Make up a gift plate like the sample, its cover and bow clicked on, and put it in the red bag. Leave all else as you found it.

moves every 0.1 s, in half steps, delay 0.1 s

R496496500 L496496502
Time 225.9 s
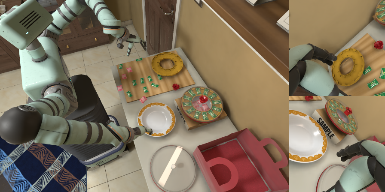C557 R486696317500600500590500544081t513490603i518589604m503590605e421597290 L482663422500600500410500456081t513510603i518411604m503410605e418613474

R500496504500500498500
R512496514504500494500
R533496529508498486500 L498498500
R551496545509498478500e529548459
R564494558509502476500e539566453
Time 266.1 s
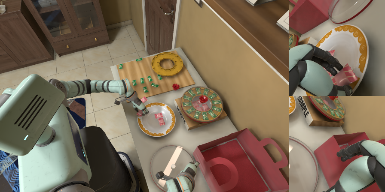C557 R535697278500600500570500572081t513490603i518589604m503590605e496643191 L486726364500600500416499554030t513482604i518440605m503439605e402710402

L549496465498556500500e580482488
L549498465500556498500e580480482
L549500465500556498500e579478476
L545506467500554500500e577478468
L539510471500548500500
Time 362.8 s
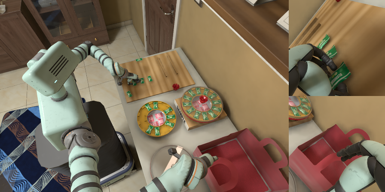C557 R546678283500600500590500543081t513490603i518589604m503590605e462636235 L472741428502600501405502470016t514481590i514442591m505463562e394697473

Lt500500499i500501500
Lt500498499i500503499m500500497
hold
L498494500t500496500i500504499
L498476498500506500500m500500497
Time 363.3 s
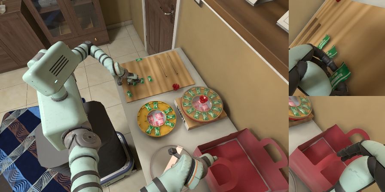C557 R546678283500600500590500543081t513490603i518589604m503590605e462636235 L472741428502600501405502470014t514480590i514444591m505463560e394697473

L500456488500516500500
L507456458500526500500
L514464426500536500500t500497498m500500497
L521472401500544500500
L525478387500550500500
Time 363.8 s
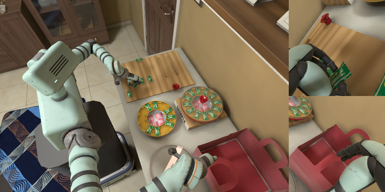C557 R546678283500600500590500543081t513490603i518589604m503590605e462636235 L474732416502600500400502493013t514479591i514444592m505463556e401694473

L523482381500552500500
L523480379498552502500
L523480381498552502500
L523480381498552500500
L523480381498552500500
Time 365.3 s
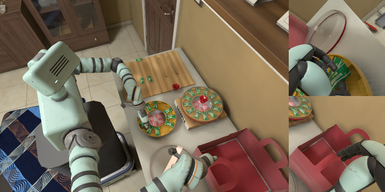C557 R546678283500600500590500543081t513490603i518589604m503590605e462636235 L489728347500600499447500585013t514479590i514444592m505463555e447697432

L496516498502494498500
L496516500
L498514502500498500500t500499499i501504498m500500499
L498508502t500499500i500501500
Lt500501500i500499500m500500501
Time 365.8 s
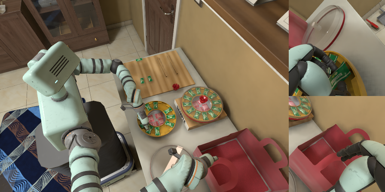C557 R546678283500600500590500543081t513490603i518589604m503590605e462636235 L489732347500600500445500583013t514479590i514444592m505463555e446700432

Lt500502500i500499500m500500501
Lt500503500i500498500
hold
L498492504500498500500t499502500i499498500
L496472518500490500500t499504500i499495499m500500502
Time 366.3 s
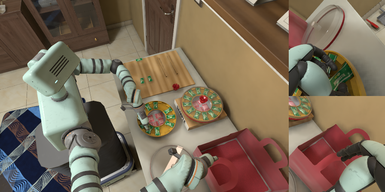C557 R546678283500600500590500543081t513490603i518589604m503590605e462636235 L489732347500600500444500583017t514482591i514441592m505463556e446700432

L495456538500480500500m500500504
L494466572500472498500t500502500m500500505
L493486600500464498500m500500505
L491496614498460500500
L491500620498460500500e438502574
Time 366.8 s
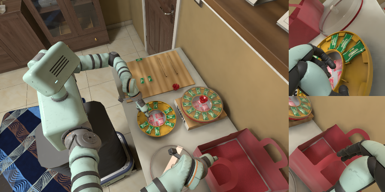C557 R546678283500600500590500543081t513490603i518589604m503590605e462636235 L488726365501600500425501566022t513485590i513436591m505463561e441696444

L491500618500460500500e434500568
L493500618502458500500e432494562
L493502618502458500500
L491502620500460500500
L491500620500460500500
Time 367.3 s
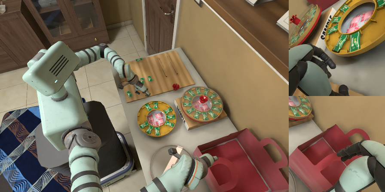C557 R546678283500600500590500543081t513490603i518589604m503590605e462636235 L487726398502600500406502533022t513485590i513436591m505463562e422695463

L493500618502460500500
L493502612502460500500
L493508600502464500500
L494524574502470500500
L495536548500476498500
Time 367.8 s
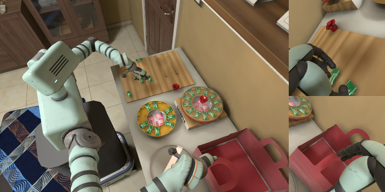C557 R546678283500600500590500543081t513490603i518589604m503590605e462636235 L485729428502600500400502497022t513485590i513436591m505463562e404690473

L497524524500486498500
L498506508
hold
hold
L498516498
L500534498500498500500
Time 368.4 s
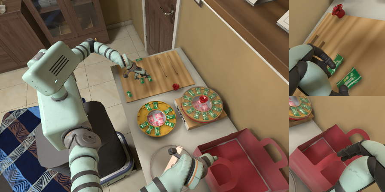C557 R546678283500600500590500543081t513490603i518589604m503590605e462636235 L485733433502600500401502488022t513485590i513436591m505463562e400693474

L500532498
L498524500t500497500i500503500
L496512500t501495500i501505500
hold
Li501505500
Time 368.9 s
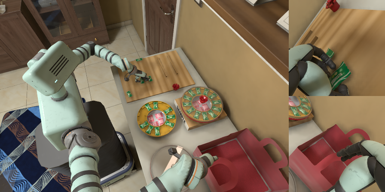C557 R546678283500600500590500543081t513490603i518589604m503590605e462636235 L485741432502600500401502487020t513483590i514438591m505463562e399697472

Lt500498500i500505500
Lt500498500i500505500
Lt500502500i500501500
Lt500499499i500502499m500500499
L498494500500502500500t500498499m500500497
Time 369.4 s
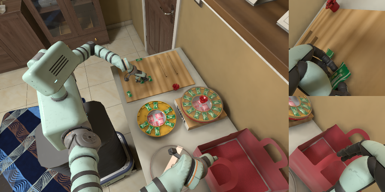C557 R546678283500600500590500543081t513490603i518589604m503590605e462636235 L485741432502600500401502487015t514481591i514444592m505463562e399697472

L498474496500510500500t500496499i500504499
L498454488500520500500m500500497
L499456458500536500500t500497500m500500497
L500464424500550502500
L499474404500558502500t500497499i501505498m500500497
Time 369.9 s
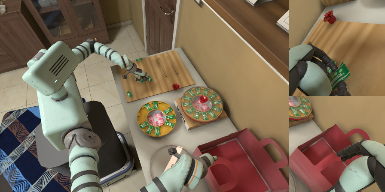C557 R546678283500600500590500543081t513490603i518589604m503590605e462636235 L485735430502600500400502499013t514479590i514444592m505463559e401693473

L499480398500560500500
L499482396500562500500
L499480396500562502500m500499498
L499480394498562502500
L499482394498562500500e573508452
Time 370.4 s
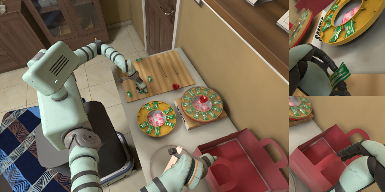C557 R546678283500600500590500543081t513490603i518589604m503590605e462636235 L486728400501600501418500558013t514479591i514444592m505463555e417692467

L499482396500562500500e575508444
L499482396500560500500
L499482396500560500500
L499486400498560500500
L498508420498552500500
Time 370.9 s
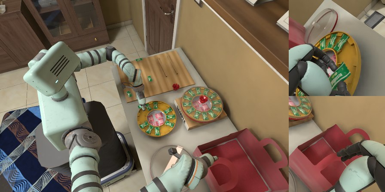C557 R546678283500600500590500543081t513490603i518589604m503590605e462636235 L486724370500600501465500594013t514479591i514444592m505462554e438692451

L497526444500542500500
L497518472500524500500
L498504494500508498500
hold
L496498502
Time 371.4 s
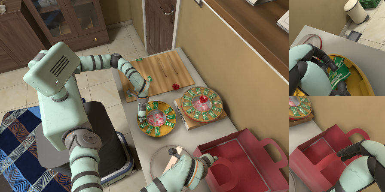C557 R546678283500600500590500543081t513490603i518589604m503590605e462636235 L486728356500600501497499600013t514479591i514444592m505462554e446694438

hold
L494506502498496500500
L492516504498494502500
L494516506
L498514504500498500500t500498499i500503499
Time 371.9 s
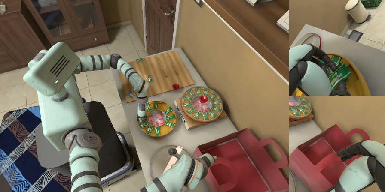C557 R546678283500600500590500543081t513490603i518589604m503590605e462636235 L486730357500600500494500600013t514479591i514444592m505462554e445696439

L498508500t500499500i500501500
Lt500501500i500499500
Lt500502500i500499500
Lt500503500i500499500
Li500499500
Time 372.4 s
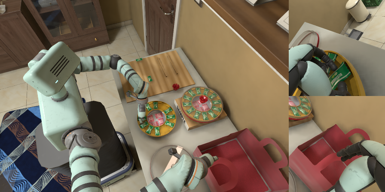C557 R546678283500600500590500543081t513490603i518589604m503590605e462636235 L486732357500600500493500600015t514480591i514442592m505462554e444697439

L496494506500502500500t500502500i500498500
L485484528500514500500t499504500i499494500m500501503
L473474553500528500500m500501505
L462482579498542500500m500501506
L453494599498552500500m500500505
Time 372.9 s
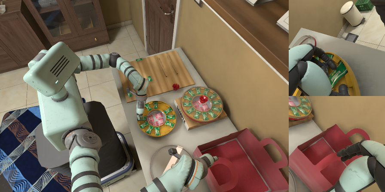C557 R546678283500600500590500543081t513490603i518589604m503590605e462636235 L483729363500600500504500600022t513484591i514437592m505463556e442695443

L449500609500558500500m500500504
L449502611500558502500e461490545
L451504605500556504500
L455506597500552502500
L462512583500544502500
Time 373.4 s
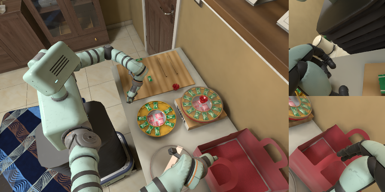C557 R546678283500600500590500543081t513490603i518589604m503590605e461636235 L470730392499600498553502585023t513485591i513436592m505463562e431693458

L470520565500536502500
L481514537502522502500
hold
L496498502
L496498500500500500500
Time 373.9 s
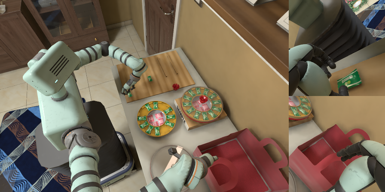C557 R546678283500600500590500543081t513490603i518589604m503590605e462636235 L464733405498600498574502568023t513485591i513436592m505463562e426691462

L498500502
L498516502500498500500
L496534502
L496532502
L498524500t501497500i501503500
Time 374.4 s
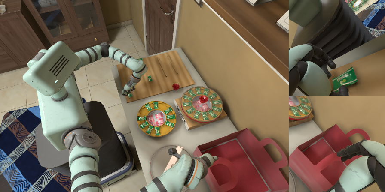C557 R546678283500600500590500543081t513490603i518589604m503590605e462636235 L464737406498600498573503568023t513485591i513436592m505463562e425693462

L498512500t501495500i501506500
hold
Li500505500
Li500505500
Lt500498500i500505500
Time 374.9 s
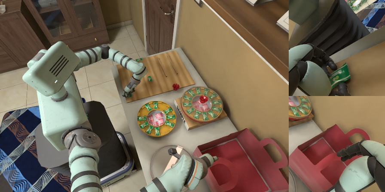C557 R546678283500600500590500543081t513490603i518589604m503590605e462636235 L464741405498600498573503568017t514481591i514441592m505463562e425696461

Lt500501500i500501500
Lt500499499i500502499m500500499
L498496500500498500500t500498499i500503498m500500497
L500474498500494500500
L506452490500490498500t500497499i500504499m500500497
